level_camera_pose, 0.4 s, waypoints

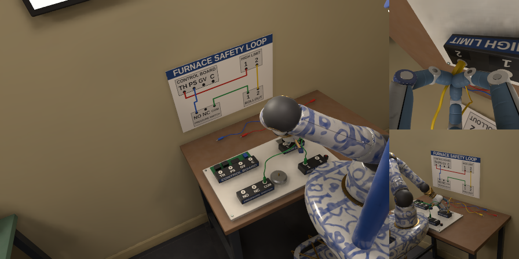R 304 872 913, 40 73 56, -89 18 41, 1, tips 0 -10 133, 4 2 130, -7 7 133. Base. Camera 947, -12 63 77, 98 19 0
R576718478540573556411518541001t500500500i500500500m500500500 B500500500

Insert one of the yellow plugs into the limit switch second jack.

R576719478540573556410518541000t500513491i488493489m516489486
